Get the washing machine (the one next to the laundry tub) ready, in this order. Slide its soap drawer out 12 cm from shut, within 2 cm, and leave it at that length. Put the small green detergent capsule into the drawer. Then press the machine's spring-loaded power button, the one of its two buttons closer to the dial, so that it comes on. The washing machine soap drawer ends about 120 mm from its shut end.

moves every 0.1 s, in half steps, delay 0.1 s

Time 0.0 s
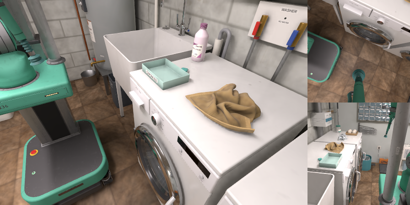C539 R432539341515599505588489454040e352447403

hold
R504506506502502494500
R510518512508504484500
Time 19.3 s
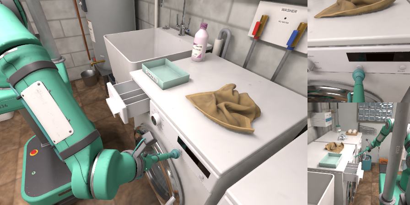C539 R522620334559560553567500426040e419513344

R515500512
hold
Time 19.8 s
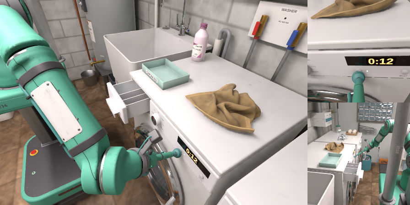C539 R523620335560560553566500425040e420514344

R463484479
R449476470
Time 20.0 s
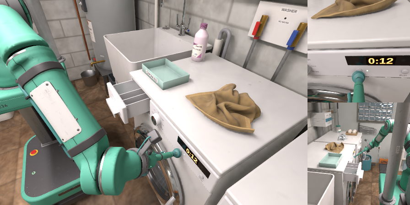C539 R522620334560560553566500425040e420513344

R442466467
R441452469
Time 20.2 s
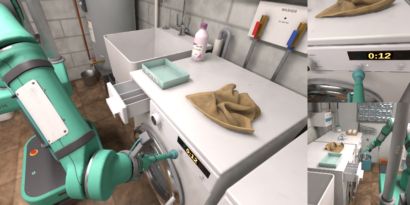C539 R517617331560560553566500425040e417511342

R446442473
R451438477
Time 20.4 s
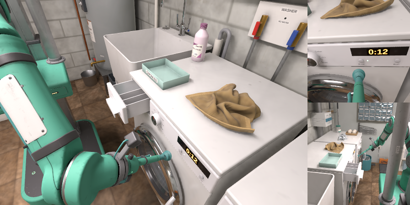C539 R511613328560560553566499425040e413506341

R454438480
R462448483
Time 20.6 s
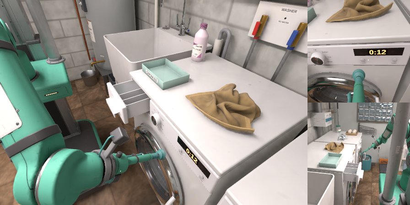C539 R506606325560560553566499425040e409501341

R473460487
R483478494
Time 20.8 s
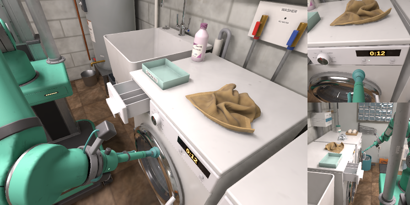C539 R502600323560560552566499425040e405496341

hold
hold
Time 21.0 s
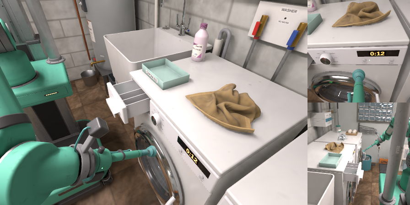C539 R500598322560560553566500425040e404495341

hold
hold
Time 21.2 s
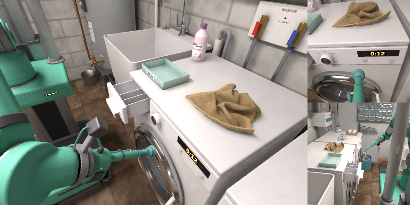C539 R500598322560560553566500425040e404495341

hold
R499496502
